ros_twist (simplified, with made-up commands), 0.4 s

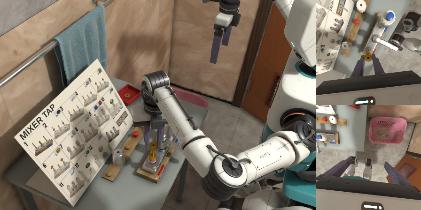R 389 -86 269, 0 0 -100, 0 -100 0, 128. L 444 354 141, 0 0 -100, -80 -60 0, 28. Camera 167 950 942, 30 -66 -69, -89 -45 4

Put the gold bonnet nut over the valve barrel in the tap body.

right_twist: {linear: {x: 0.000, y: 0.000, z: 0.000}, angular: {x: 0.00, y: 0.00, z: 0.00}}
right_gripper: {position: 0.128}
left_twist: {linear: {x: 0.000, y: 0.000, z: -0.051}, angular: {x: 0.00, y: 0.00, z: 0.00}}
left_gripper: {position: 0.000}
